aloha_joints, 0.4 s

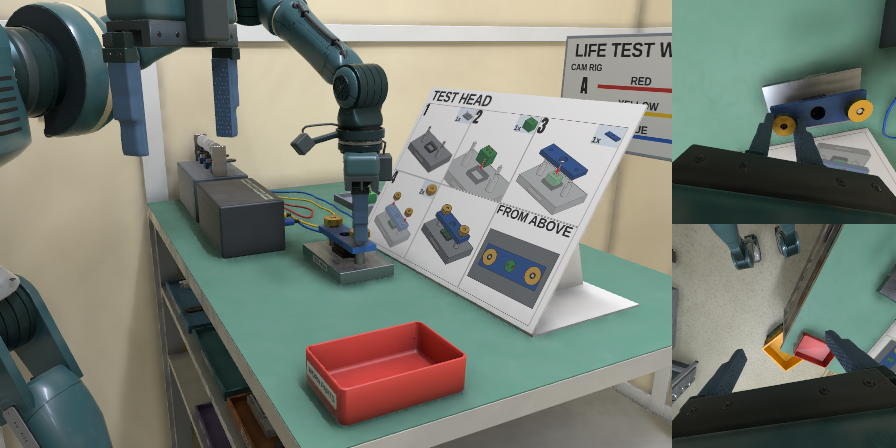R joints 105 6 -78 83 -77 105 -99, 415 42 1109, 0 0 -100, 0 100 0, 110. L joints -42 123 21 103 110 -61 53, 428 388 922, 0 0 -100, -46 89 0, 28. Torso joints 379. Base. Camera 776 -363 1178, -44 85 -29, 89 46 -1
[-0.735, 2.145, 0.362, 1.801, 1.919, -1.060, 0.928, 0.26, 1.826, 0.100, -1.359, 1.453, -1.339, 1.829, -1.729, 1.00, 0.379, 0.000, 0.000, 0.000]

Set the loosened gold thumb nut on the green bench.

[-0.680, 2.225, 0.254, 1.801, 2.012, -0.988, 1.854, 0.00, 1.826, 0.101, -1.359, 1.456, -1.339, 1.828, -1.728, 1.00, 0.379, 0.000, 0.000, 0.000]
